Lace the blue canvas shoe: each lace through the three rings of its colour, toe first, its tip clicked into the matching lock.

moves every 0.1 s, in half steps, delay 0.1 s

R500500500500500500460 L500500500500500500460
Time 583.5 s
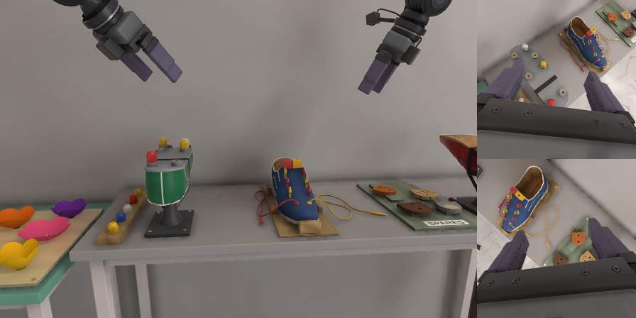C514 R582506443461588526558501581094e663431373 L465496413548568554572503431094e406389335

R496500498502496501460 L506500501500500500460
R490500493503492504460 L515502505499502497460
R481502484505482509500 L533504509498504495500
R467504476507472514465 L552506516499504493465
R459504470507464519500 L571508518497508492500
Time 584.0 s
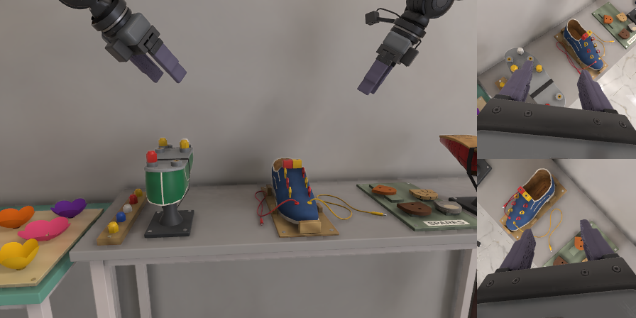C514 R577507440452585524546501589057e664430373 L473497415552567553571500430057e408395334

R452502465509460524500 L583510521496512494500
R453500467509460524500 L589510526495516496500
R460502468508462521500 L592512525495520497500
R469502477505472518500 L590512524496522498500
R481500484503482512500 L591512523497526501500
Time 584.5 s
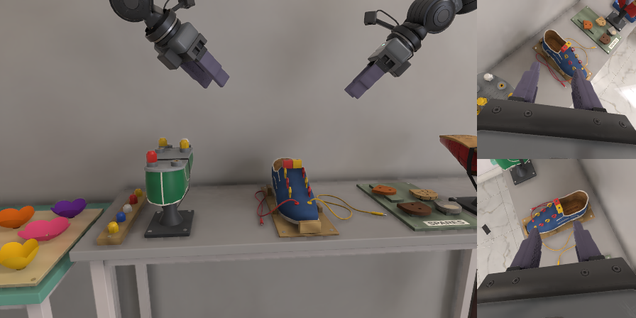C514 R566507432431571509513501599051e662431374 L497500422562566541558495419050e417415340

R491500491502490505500 L589514522497528505500
L588512524498530508500
L581512520499532511500
L569510517501530512500
L551508513502524510500
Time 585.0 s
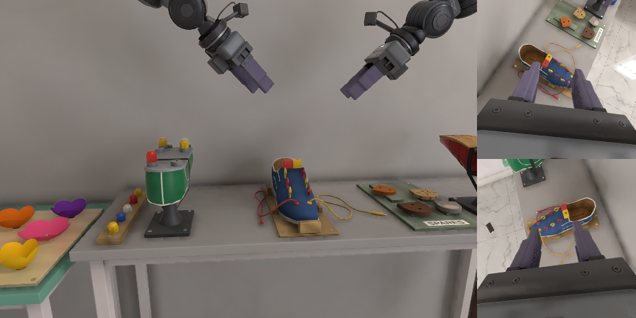C514 R564507431429570506509500600051e661431375 L520503428566572522533498406050e430428358

L532506506501516507500
L516502503500508504500
hold
hold
hold
B497504500
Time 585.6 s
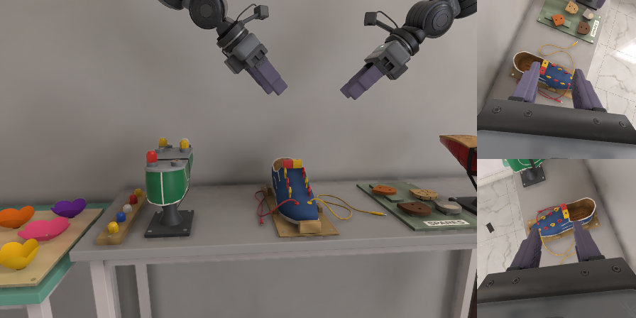C514 R564507430429570506509500600051e661431375 L525504428565574517526500403050e433430363

B489512500
B481520500
B480521500
B487514500
R503498504
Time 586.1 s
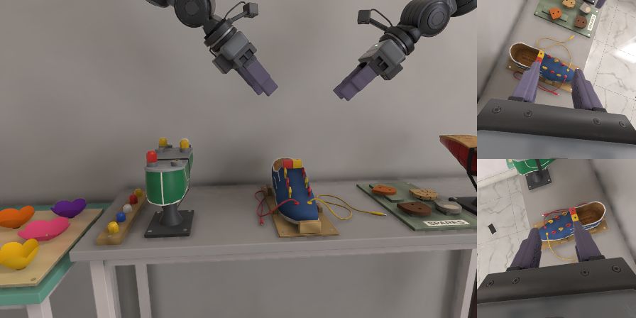C514 R556508422428570506509500600051e653432367 L517504420565574517526500403050e425430354

hold
hold
hold
hold
hold
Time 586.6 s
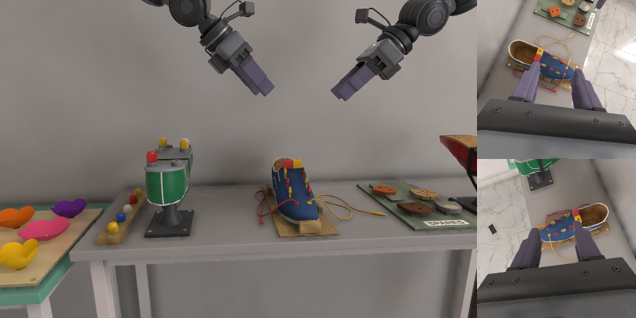C514 R557507422429570506509500600051e653431367 L517504420565574517526500403050e425430355

R500504500 L500504500
R500516500e500516500 L500516500e500516500
R500530500e500532500 L500530500e500532500
R501540498e500540500 L501542498e500540500
R500548500e497542501 L500550500e503542499
R500550500e496544500 L500548500e503542499
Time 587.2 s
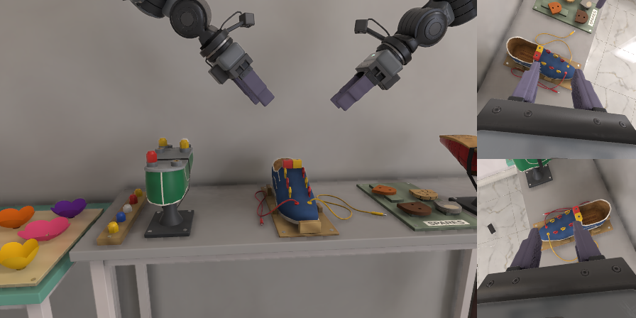C514 R557515422429570506509500600051e653440367 L517512420565574517526500403050e426438355

R498542499e498540499 L500542500e500540500
R500538500e500538500 L500538500e500538500
R502538501e502538501 L500536500e500538500
R500536500e502538501 L500536500e498538499
R500538500e500540500 L498540499e500540500
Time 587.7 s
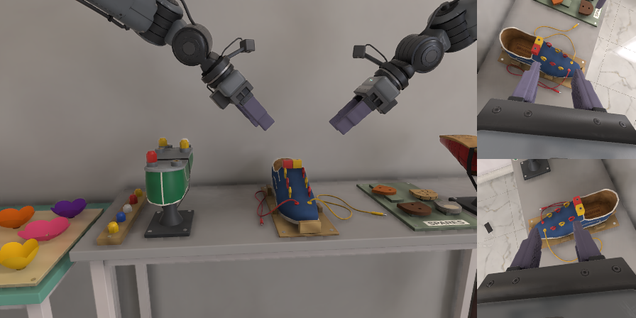C514 R557527422429570506509500600051e653451367 L517524420565574517526500403050e426449355

R500540500e500540500 L500540500e500540500
R500538500e500540500 L500538500e500540500
R500530500e504536500 L500530500e496536500
R500516500e504526500 L500516500e496526500
hold
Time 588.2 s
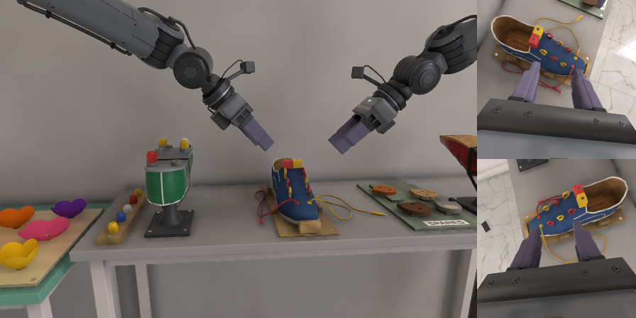C514 R557537422429570506509500600051e653461367 L517534420565574517526500403050e425459354

hold
hold
L500502500
hold
R498506499500498500470 L500504500499498502473
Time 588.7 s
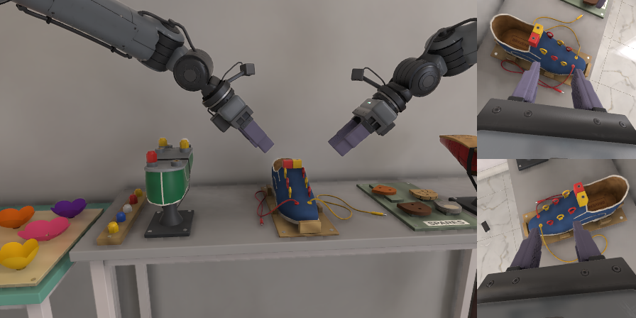C514 R557537422429570506509500600051e653461367 L517534420565574517526500403050e425459354

R495516497501492498500 L500508500496492503500
R489532495501482498500 L500516500490482507500
R484548492499474497500 L498528499486472511500
R485548491500474496500 L496536498482464514500
R488536492500480496500 L496542498479458517500
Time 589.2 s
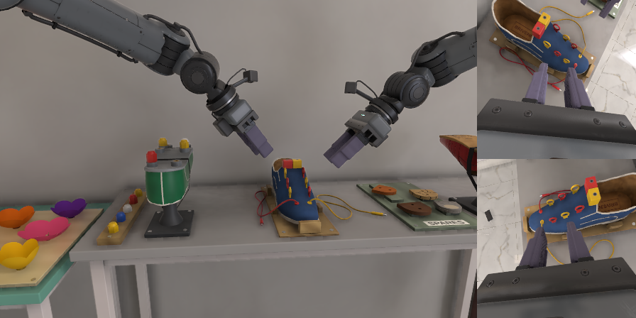C514 R553546421430571494491500600021e646463374 L517540420555581521546493411023e429463353

R495522496499488497500 L498542499478456518500
L499542497478456518500
R500502500 L498542495479458517500
L496542494479458517500
L495542496478456518500
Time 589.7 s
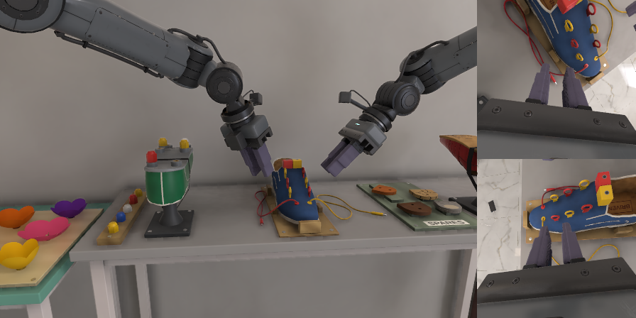C514 R553549420431572490486500599021e643463377 L516551419531593521579487440023e439469353

L497540496478456518500
L499540493479458517500e565528504
L499540493479458517500
L497540492479458517500
L498536495479462517500
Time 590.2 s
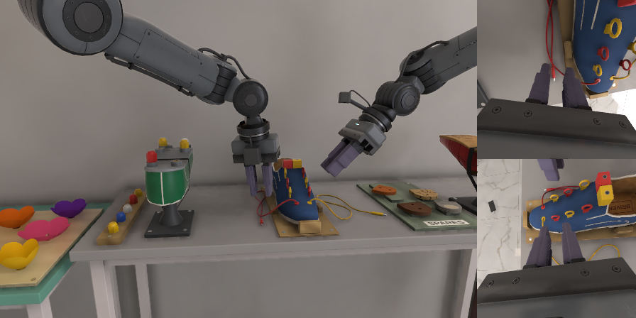C514 R553549420431572490486500599021e643463377 L515563418508599509598493480023e456476355

L498528495483468512500
L500518496489480508500
L497510496495490506500
hold
L500500500
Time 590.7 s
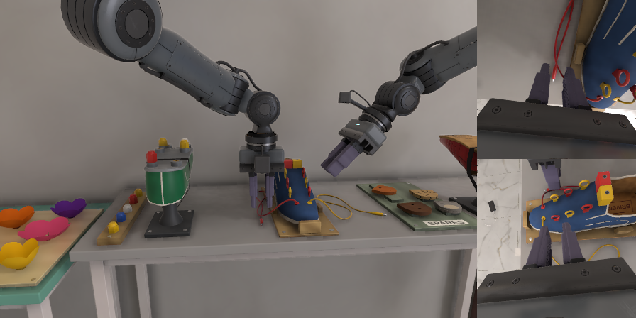C514 R553549420431572490486500599021e643463377 L515567417500600500600500498023e464478357

L500500500500500500500
hold
L501500494500500500492
L500500482500498500500
L498504466
L500508453500498500500
L499518460500496500500
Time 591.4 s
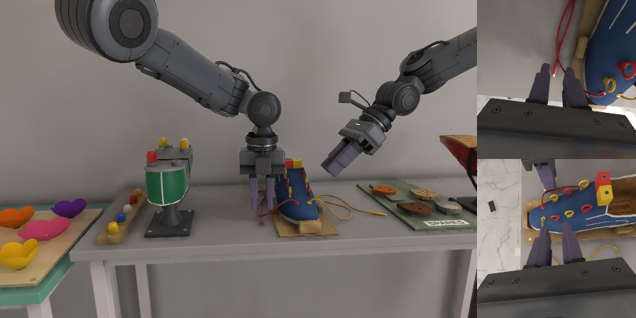C514 R553549420431572490486500599021e643463377 L515568411500600500600500499022e462478352

L501532478
L500536496
L499528502
L499518506
L500508513
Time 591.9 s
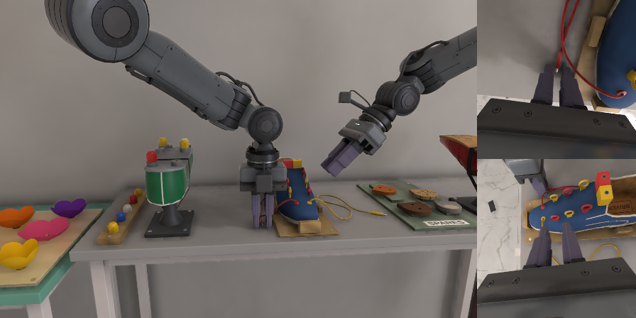C514 R553549420431572490486500599021e643463377 L515576407500600500600500501015e462478354

R500500500 L501500522
L502500525
L502500525
L501500522
L500500524e511500510
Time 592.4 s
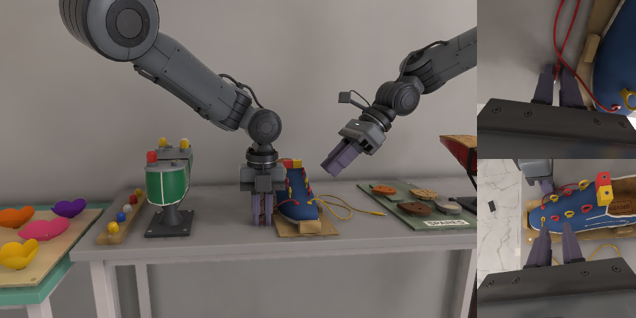C514 R553549420431572490486500599021e643463377 L515576413500600500600500501015e464477358

L500502520
L499502511
L499504506
L499504506500500500485
hold
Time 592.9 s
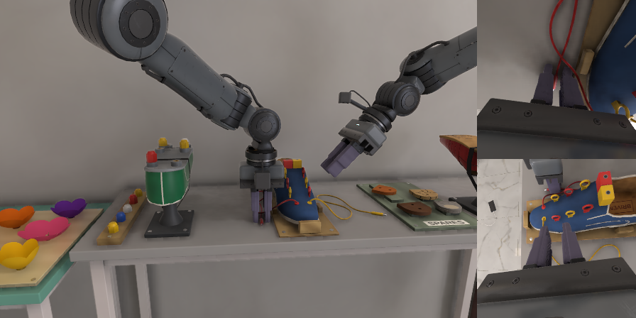C514 R553549420431572490486500599021e643464377 L515576416500600499600500501015e466477360

hold
hold
hold
hold
hold
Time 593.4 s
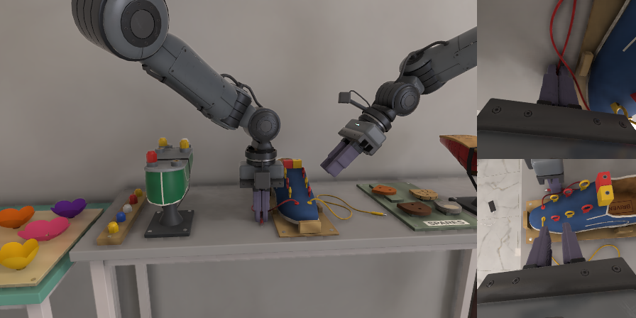C514 R552549420431572490486500599021e643464377 L515576417500600499600500501005e466477360

hold
L500492500
L500478500
L501458498503496499500
L503444495504492497500
L506446487509476495500
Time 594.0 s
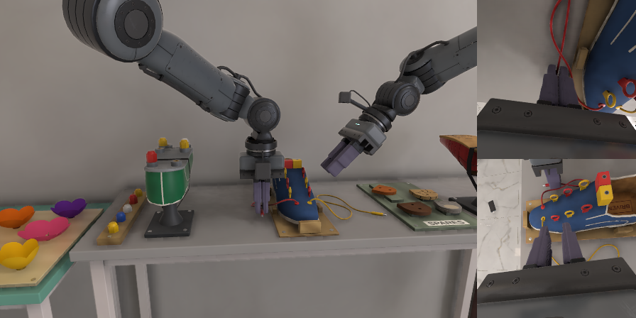C514 R553549420431572490486500599021e643464377 L515567416501600501600499504005e464478356

L508454484514460493500
L510462478516454490500
L510468478518452491500
L511468481518450491500
L511468481518450489500e459488465
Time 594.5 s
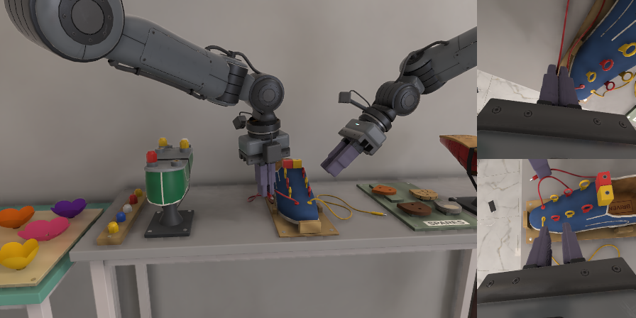C514 R553549420431572490486500599021e643464377 L518556411505598518589487545005e455478341

L511468481520450490500e456484482
L511470481519452491500e455482506
L512476488519452493500
L516482494520450496500
L522490499521448499500
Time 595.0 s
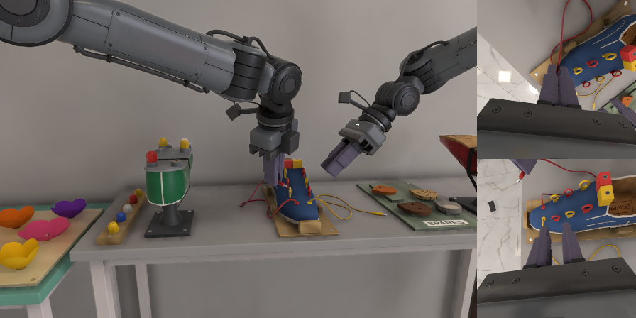C514 R552549420431572490486500599021e643463377 L522549407499593537558470576005e445474346

L524498505519450502500
L525504507518450504500
L528508511519450507500
L530510512519450507500
L530508512519452507500
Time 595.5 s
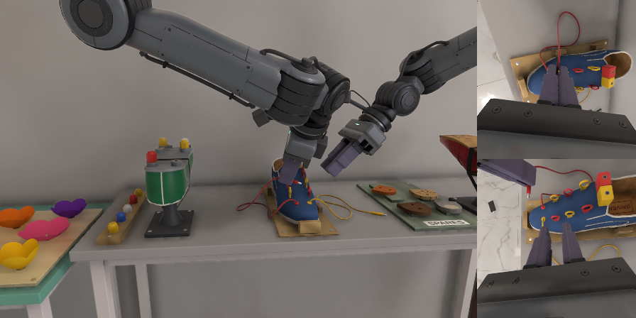C514 R553549420431572490486500599021e643463377 L529550409475584548518455587005e465473371

L526508510517456506500
L520508509514464504500
L507514512507478503500
L497520516504490502500
L492518516
